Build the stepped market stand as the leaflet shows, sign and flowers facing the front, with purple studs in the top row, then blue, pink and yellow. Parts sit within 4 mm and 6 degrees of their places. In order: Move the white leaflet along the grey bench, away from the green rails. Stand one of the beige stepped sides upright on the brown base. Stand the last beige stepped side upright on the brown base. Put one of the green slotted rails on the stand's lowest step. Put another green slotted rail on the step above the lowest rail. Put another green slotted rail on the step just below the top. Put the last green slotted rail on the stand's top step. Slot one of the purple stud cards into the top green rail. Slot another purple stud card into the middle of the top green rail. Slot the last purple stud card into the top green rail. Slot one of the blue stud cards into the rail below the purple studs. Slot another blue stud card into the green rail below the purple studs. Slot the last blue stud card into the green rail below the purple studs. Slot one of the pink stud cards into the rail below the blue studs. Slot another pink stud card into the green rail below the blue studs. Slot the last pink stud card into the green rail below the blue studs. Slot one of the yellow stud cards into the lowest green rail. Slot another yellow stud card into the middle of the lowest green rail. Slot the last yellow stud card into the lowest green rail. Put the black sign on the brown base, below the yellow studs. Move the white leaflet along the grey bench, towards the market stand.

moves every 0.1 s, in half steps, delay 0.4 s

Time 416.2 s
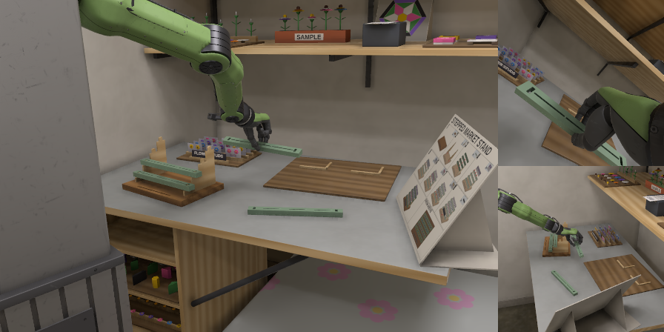C517 R504592624523593530546463581022t515528624i524565625m506565626r490538561e479514528

R387488545485512507500
R382506534478510514500
R379518522473508517500
R382522511471504518500
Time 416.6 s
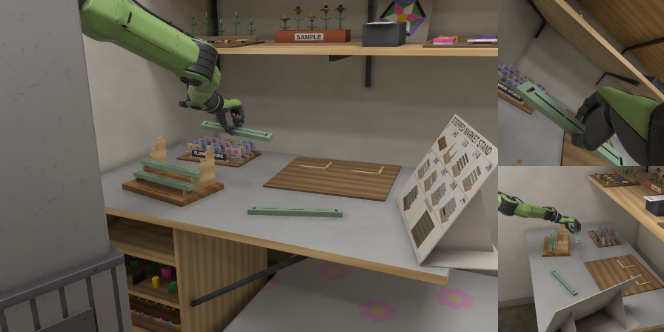C517 R483583639527591531551459576022t515528624i524565625m506565626r490538561e470522535

R391522502473500517500
R405518498476498515500
R429512495483498511500
R453506496488498507500
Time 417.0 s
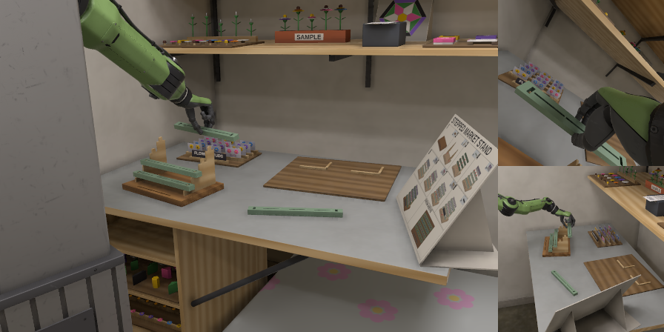C517 R457586645519597513560478577022t515528624i524565625m506565626r490538561e448530545

R476502499
hold
hold
R500500500
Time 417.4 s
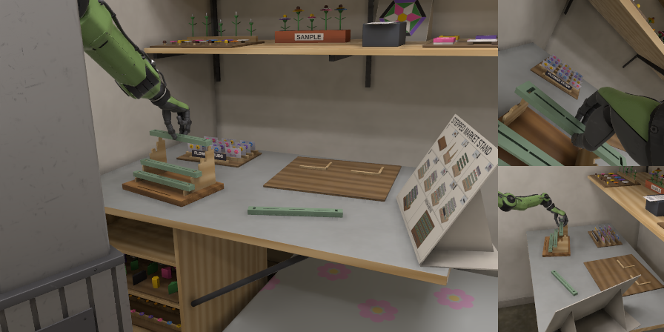C517 R438589644510599497560497580022t515528624i524565625m506565626r490538561e431530552

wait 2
R500504500
R500514500e498512501
R500522500e498524501
R498522501e500524500
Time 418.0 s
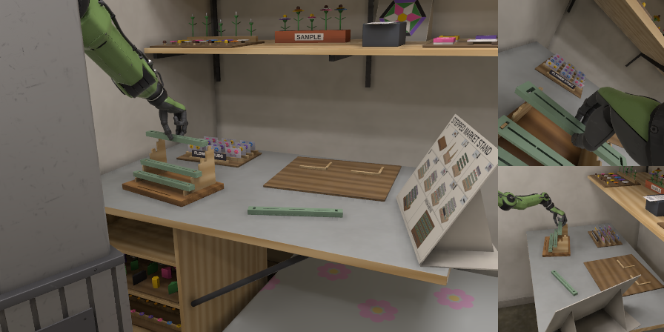C517 R436590644509600495560499580022t515528624i524565625m506565626r490538561e429529553

R500510500500500500500
R500500500
hold
hold
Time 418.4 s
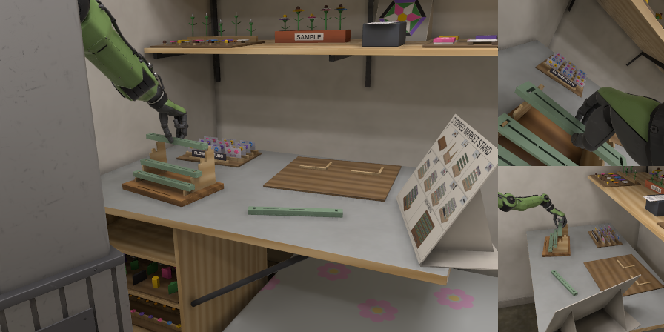C517 R436593643508600495560499580022t515528624i524565625m506565626r490538561e428532553

hold
hold
R499498498
hold
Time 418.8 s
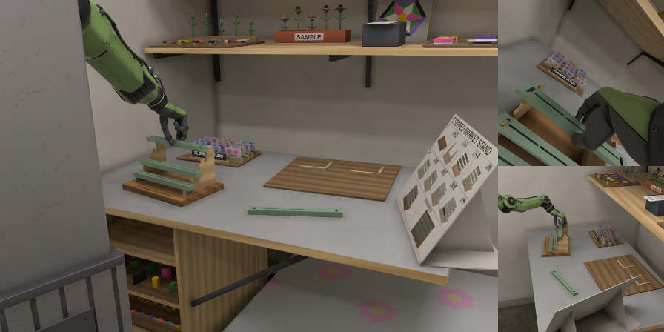C517 R436594644508600495560499580022t515528624i524565625m506565626r490538561e428533553

R499498498
hold
hold
R500504500
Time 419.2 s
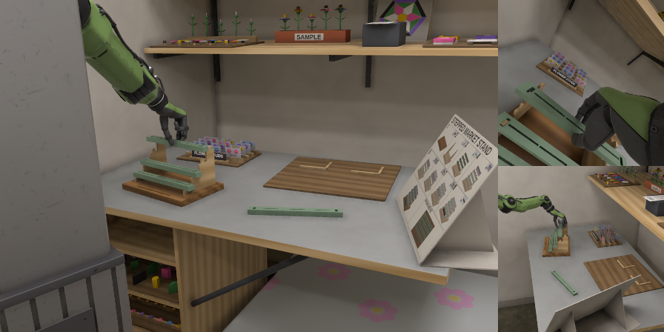C517 R436594644509600495560499580022t515528624i524565625m506565626r490538561e428534553

R499516498e498516501
R499532498e498532501
R500538500e498538501
R499530503e499534503
R498514501e499522503
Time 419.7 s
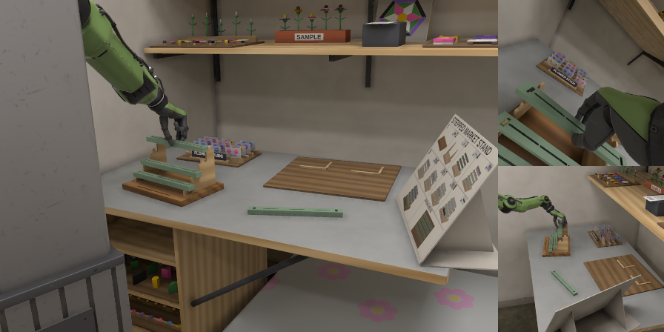C517 R436595644508600495560499580022t515528624i524565625m506565626r490538561e428534553

hold
hold
hold
hold
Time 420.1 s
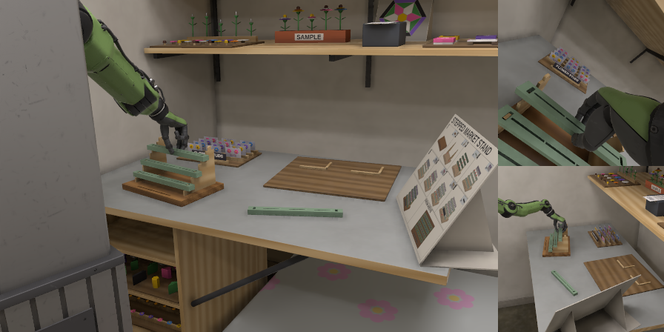C517 R436602644508600495560499580022t515528624i524565625m506565626r490538561e428541553

hold
R500506500e498506501
R500514500e498514501
R500518500e498520501
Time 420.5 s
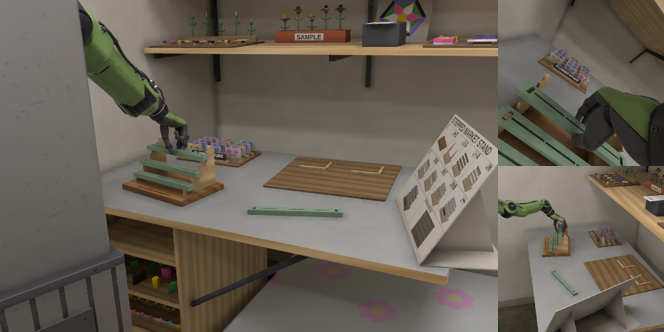C517 R436602644509600495560499580022t515528624i524565625m506565626r490538561e428542553

R500512500e500514500
Re500506500
hold
hold
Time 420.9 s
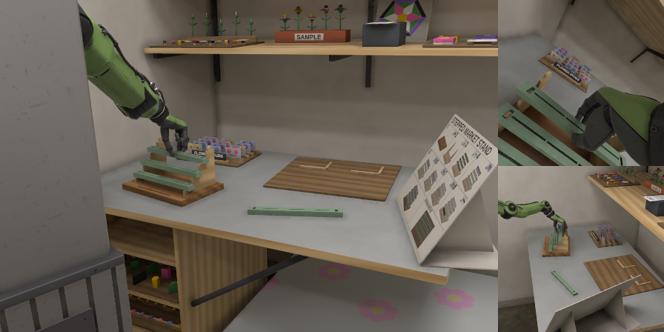C517 R436604644508600495560499580022t515528624i524565625m506565626r490538561e428543553

Rt500505499i500498499m500498499
Rt500501500i500499500m500499500
Rt500499500i500501500m500501500
Rt500498500i500503500m500503500
Rt500497500i500504500m500504500
Rt500497500
Rt500498500m500503500r500500501
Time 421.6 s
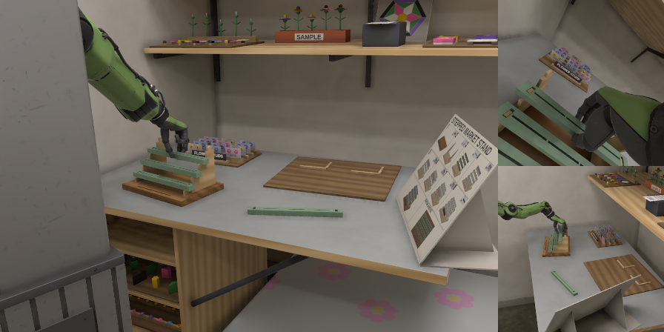C517 R436605644509600495560499580023t515527624i524566625m506565625r490538561e428545553

Rr500501503
Rr500501504
hold
Rr500501502
hold
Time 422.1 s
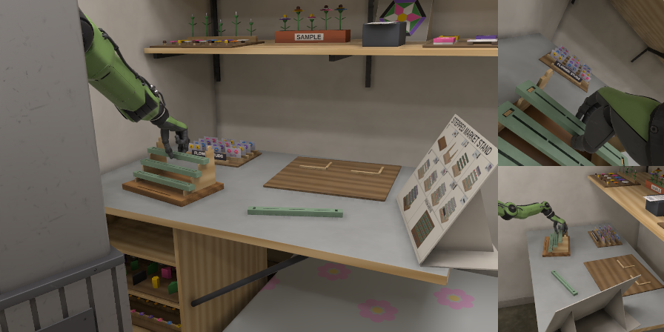C517 R436605644509600495560499580031t515524624i524569625m506569626r490538561e428545553

Ri499501500
R499496498r500500501
R499486498e498486501
R500472500e498470501
R500464500e498462501
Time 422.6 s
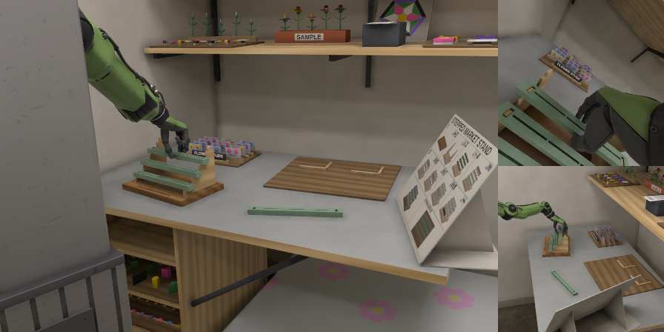C517 R436605644509600495560499580032t515524624i524570625m506571625r490540565e428545553

R499468498e498468501
R499482498
hold
hold
